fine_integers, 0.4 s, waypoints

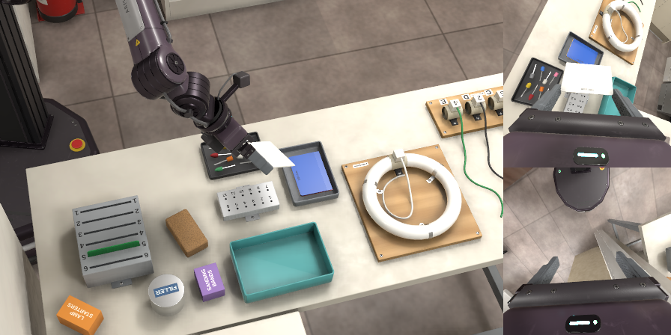R 376 18 262, 0 0 -100, 0 100 0, 110. L 374 751 143, -2 54 -84, 77 55 34, 99. Base. Camera 1220 800 1395, -54 -3 -84, -9 100 2
37552,1817,26249,-2,-31408,26,11000,37411,75052,14285,-11699,-25315,-7338,9874,0,0,0

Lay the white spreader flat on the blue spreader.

37552,1838,26253,-1,-31397,31,11000,34164,82139,7171,-14290,-21177,-5506,8984,-5,1,1
